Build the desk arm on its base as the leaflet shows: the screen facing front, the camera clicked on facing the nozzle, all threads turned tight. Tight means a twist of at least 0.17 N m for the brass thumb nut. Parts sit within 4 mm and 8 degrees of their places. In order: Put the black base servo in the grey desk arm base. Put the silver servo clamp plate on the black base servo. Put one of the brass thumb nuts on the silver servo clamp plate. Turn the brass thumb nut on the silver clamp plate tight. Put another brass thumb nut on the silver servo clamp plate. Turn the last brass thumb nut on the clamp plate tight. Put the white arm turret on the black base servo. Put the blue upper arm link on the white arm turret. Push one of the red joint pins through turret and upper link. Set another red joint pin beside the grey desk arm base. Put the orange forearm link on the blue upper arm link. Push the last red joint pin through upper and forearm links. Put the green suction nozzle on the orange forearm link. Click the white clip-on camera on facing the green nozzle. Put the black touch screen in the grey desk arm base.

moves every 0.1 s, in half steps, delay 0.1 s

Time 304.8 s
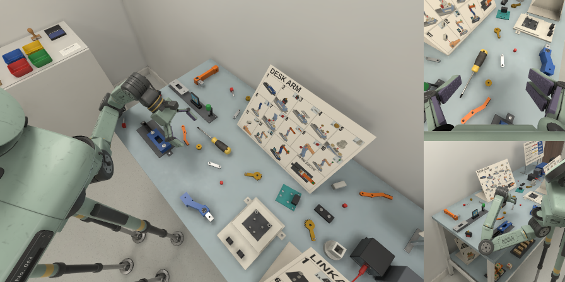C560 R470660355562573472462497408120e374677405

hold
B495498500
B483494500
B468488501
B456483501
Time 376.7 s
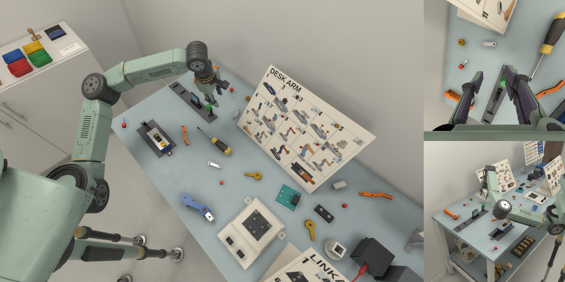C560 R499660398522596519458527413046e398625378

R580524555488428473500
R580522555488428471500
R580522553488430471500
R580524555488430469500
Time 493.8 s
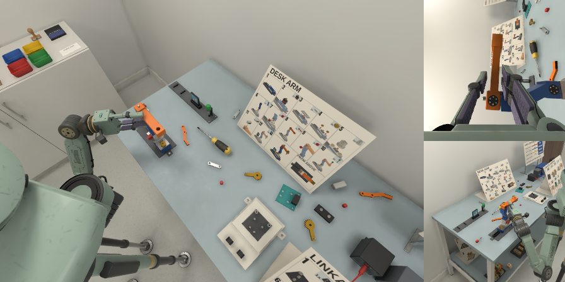C560 R427641358599498510502600498030e348722314

R421516529487496522500
R440530561477492540500e423416513
R463540586471490552500
R477544598466486559500
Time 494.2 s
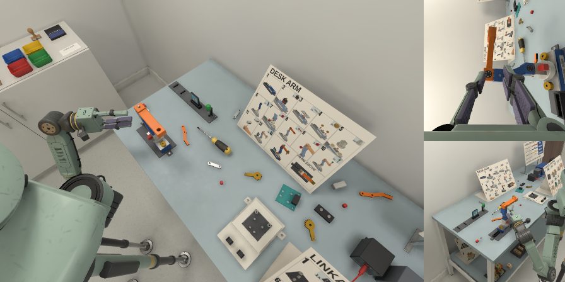C560 R412644363598513513489599489036e340715312

R484546601464486562500
R486546601464486564500
R484546603464484564500
R484544601466484561500
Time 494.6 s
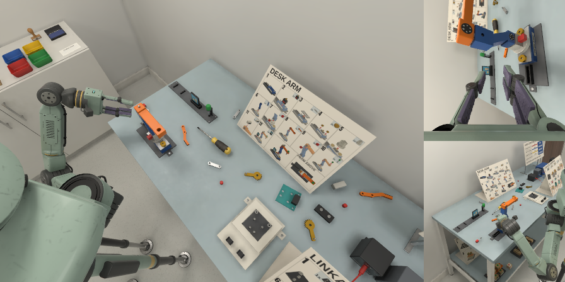C560 R407653383583554511453580464036e328688324

R484546601466484561500e521358580
R485546599466486563500
R485546599466486563500e552330566
R485548597468486561500e573322563
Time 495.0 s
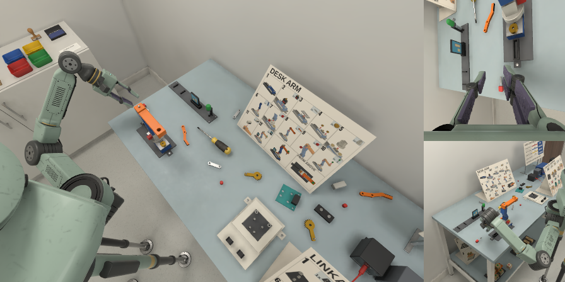C560 R403663404553585500430543442036e331661340

R481556581475486552500e578366552
R486564560483490539500e571436549
R493564535491494523500e541486531
R498552516e514508514
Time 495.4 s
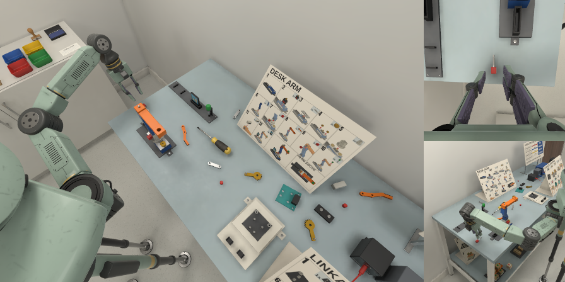C560 R400674420521596484427504432036e346635352

R501530504
hold
hold
hold
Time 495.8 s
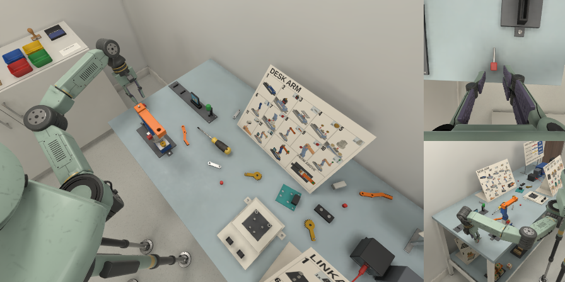C560 R400681422517597482428500431036e347636354

R502512500500502500500
R504524499500506500500
R506534499
R506534499500504502500
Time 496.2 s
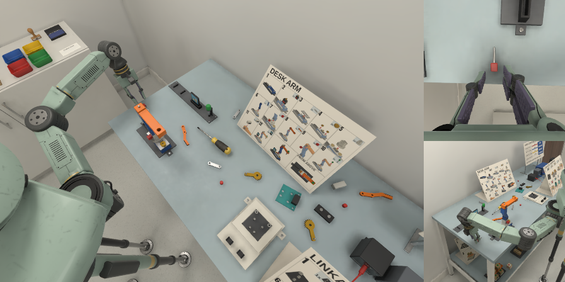C560 R400684422516597482426500433036e347637354

R504534497
R502528498
R500516498
hold
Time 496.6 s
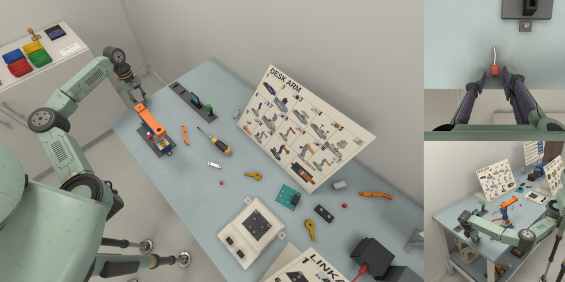C560 R401690421515597482425500434036e347640355

hold
hold
R500500500500500498464
hold
R500500500500500500500
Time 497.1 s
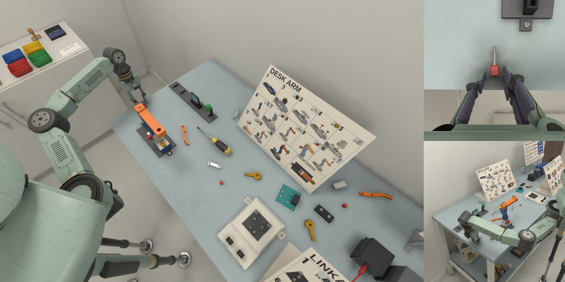C560 R401690421516597482425500434033e346641354

hold
hold
hold
hold
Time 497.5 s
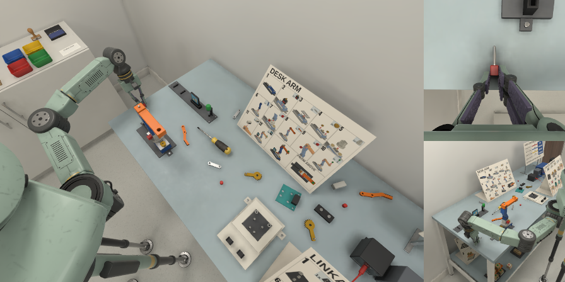C560 R401690421516597482425500434015e346641354

hold
R500486500
R500464500
R499434496500496500500
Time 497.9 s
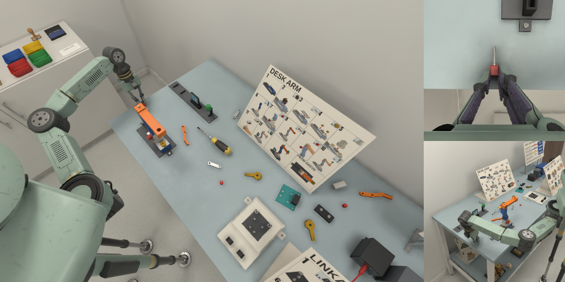C560 R401689421516597482425500434015e347641354

R498410486500492502500
R492410459500476502500
R485428419501454504500
R479450390503436504500
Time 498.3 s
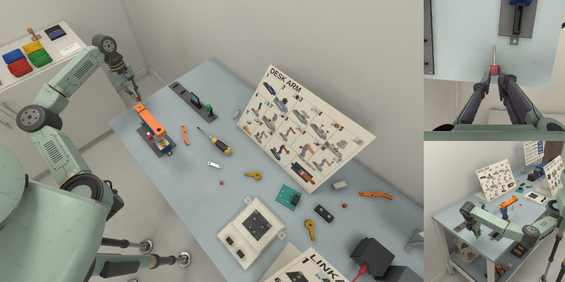C560 R400672416516597485434500425015e346632351

R479460378502430502500e420450378
R480462373500428502500e432454372
R482460373498426502500e441476379
R489458376500426500500e452488386
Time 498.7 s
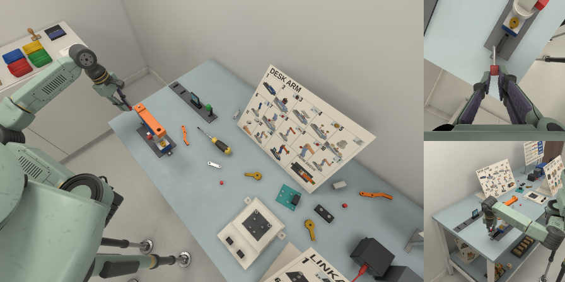C560 R396663391518598496477501403015e331623328

R499456379500426498500e461496396
R513450379499424496500e474486401
R528446385499426494500e485490421
R541446399499432492500e493494452
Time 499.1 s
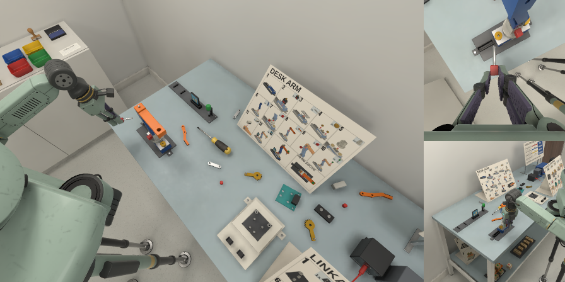C560 R397654367518598508529503404015e323620305

R547452419499440492500e500494484
R548464453499456494500e507492519
R547482489497476496500e513496551
R536494509497490496500e512504555
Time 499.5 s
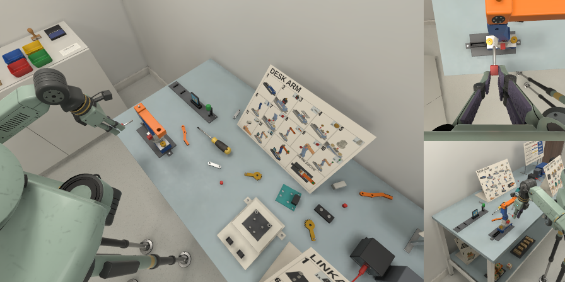C560 R407645353517597516562502422015e323618300

R517498510e508502531
Re501502508
R500498500502500500500
hold
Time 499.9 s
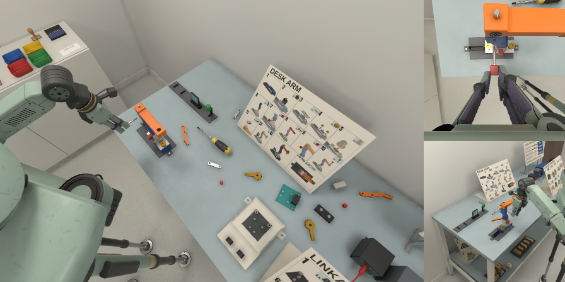C560 R410644354518597516564500423015e324618307

R504500501502500502500
R506498501503500504500e506500517
R508498503503502506500e508504531
R509498507e505510534
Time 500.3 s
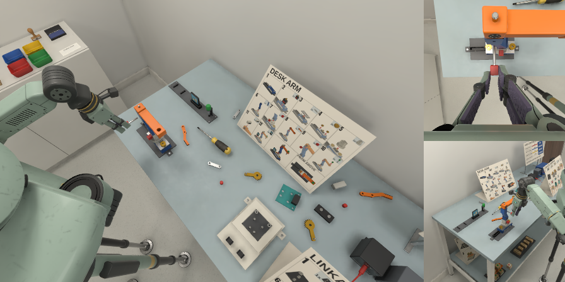C560 R411644355517597517564503423015e325618308

R509500507e506506525
R509500507
R507500507
R509500509
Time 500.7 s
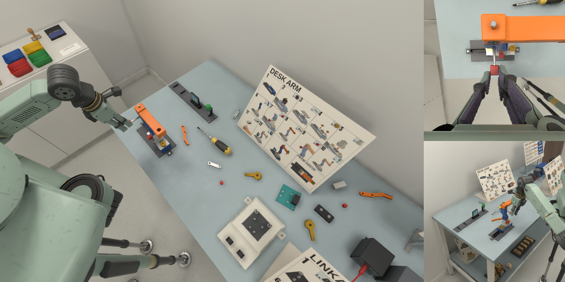C560 R413644356516597517564503423015e326619313

R509500507
R509500507
R507500505
R503502504
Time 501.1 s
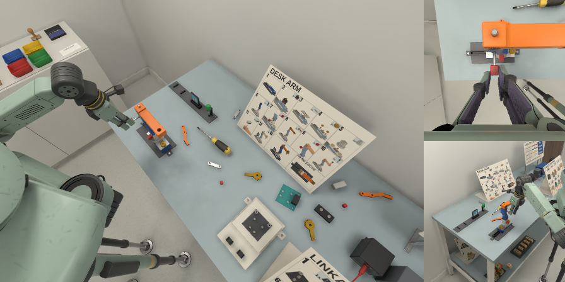C560 R415644358516597517564504423015e327618315

hold
R500504500
hold
hold
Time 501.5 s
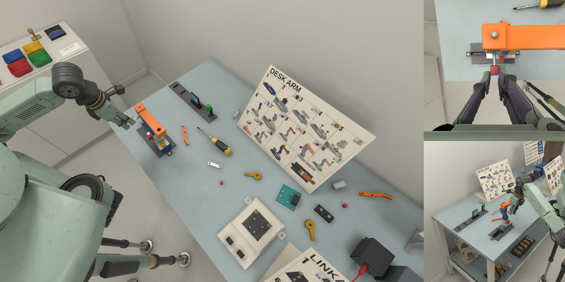C560 R415644358516597518564504423015e327618315

hold
hold
R500498500
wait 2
R504500501
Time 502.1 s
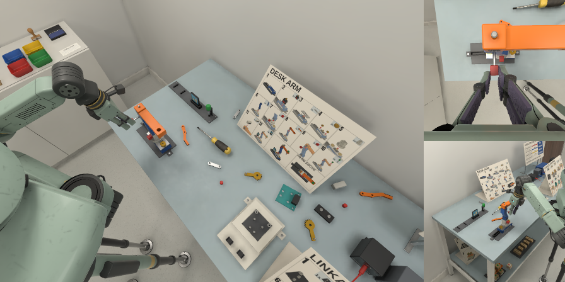C560 R415644358516597517564504423015e327618315

R507500505
R509500509
R509500509e505506522
R509500507e506512527
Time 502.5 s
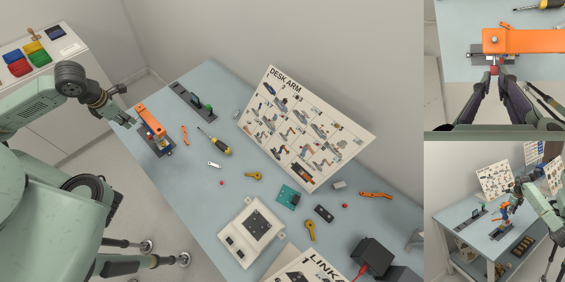C560 R416644359516597517564503423015e328617316

R509500507e504516530
R509500507e505510523
R509500509
R509500509
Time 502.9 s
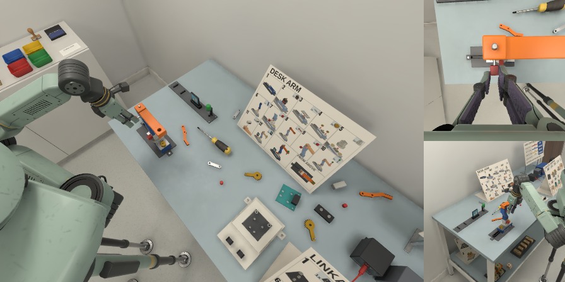C560 R418644360516597517564503423015e329619322

R509500507
R507500505502498500500
R502502502504496499500
hold
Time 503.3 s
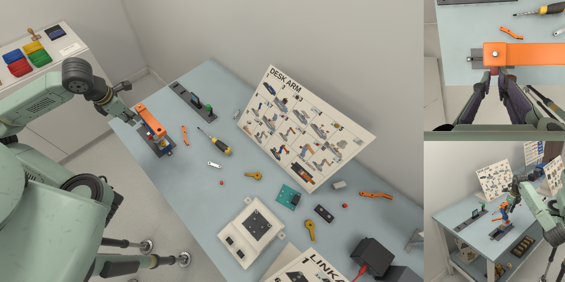C560 R420644362515597518564504424015e331618324

R500502498
hold
hold
R500502500500500500515
hold
